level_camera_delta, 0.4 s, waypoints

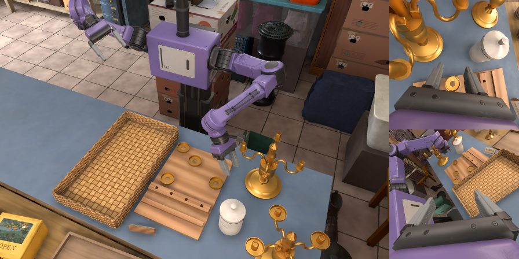R -334 667 1100, 61 66 -45, -73 24 -64, 94. L 150 955 714, 35 84 -41, -67 -8 -74, 50. Base. Camera 1101, 0 72 70, 100 -1 0

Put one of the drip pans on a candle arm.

R500500500 L463543510489545487500 B500500500
